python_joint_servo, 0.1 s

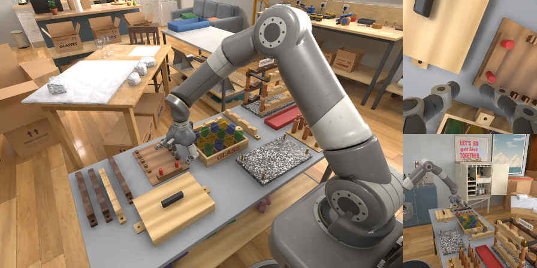R joints 0 40 19 98 -31 49 -5, 624 150 124, 4 2 -100, 94 34 4, 30, tips 0 -28 176, 30 124 158, 0 26 178, -30 125 156. Torso joints 795. Base. Camera -1 450 784, 66 -42 -62, -55 -83 -3
arm.servo_j([-0.003, 0.701, 0.336, 1.710, -0.538, 0.860, -0.079])
arm.gripper.move(0.030)
arm.move_thumb(0.000, -0.028, 0.176)
arm.move_index(0.030, 0.124, 0.158)
arm.move_middle(0.000, 0.026, 0.178)
arm.move_ring(-0.030, 0.125, 0.156)
torso.move(0.795)
base.move(0.000, 0.000, 0.000)

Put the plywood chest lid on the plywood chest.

arm.servo_j([-0.122, 0.648, 0.302, 1.811, -0.503, 0.792, 0.163])
arm.gripper.move(0.031)
arm.move_thumb(0.000, -0.029, 0.176)
arm.move_index(0.030, 0.125, 0.157)
arm.move_ring(-0.030, 0.124, 0.156)
